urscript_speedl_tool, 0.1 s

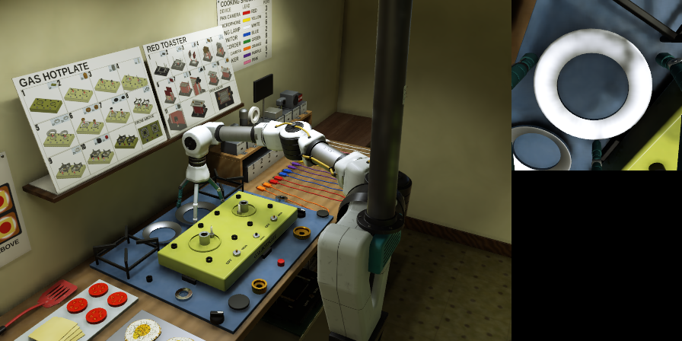R -215 889 1458, -4 100 2, 85 4 -52, 175, tips 0 -95 199, 82 47 200, -82 47 200. Base. Camera 914, 0 44 90, 100 1 0

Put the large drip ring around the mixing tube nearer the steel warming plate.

speedl(in_tool([0.000, 0.000, 0.000, 0.00, 0.00, 0.00]), a=5)
rq_move(13)
set_thumb([0.000, 0.000, 0.000])
set_index([-0.026, -0.014, 0.000])
set_middle([0.024, -0.013, 0.000])
set_base([0.000, 0.000, 0.00])
